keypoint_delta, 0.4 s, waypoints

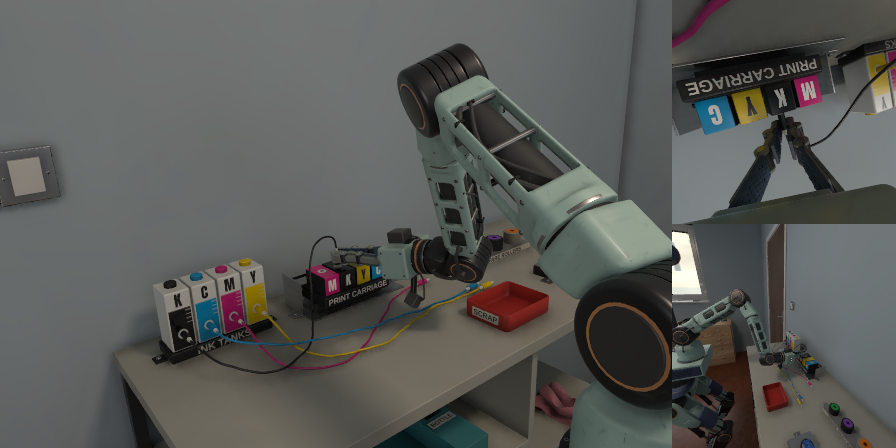R -9 393 1033, -77 17 61, -62 0 -79, 10. Base. Camera 496, -2 30 95, 100 6 0

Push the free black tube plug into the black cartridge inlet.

R502521500496515490508515505 B500500500
